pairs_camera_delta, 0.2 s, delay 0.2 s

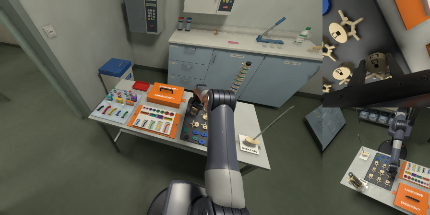R 252 36 955, 0 67 74, -86 -38 35, 45. Base. Head 17 48. Camera 787, 0 -67 -74

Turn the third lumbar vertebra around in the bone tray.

position x=-1 y=+13 z=+14 rotation rx=-0.1 ry=-6.0 rz=-6.6 grip=-10 | base forward=+0 left=+0 turn_left=+0.0
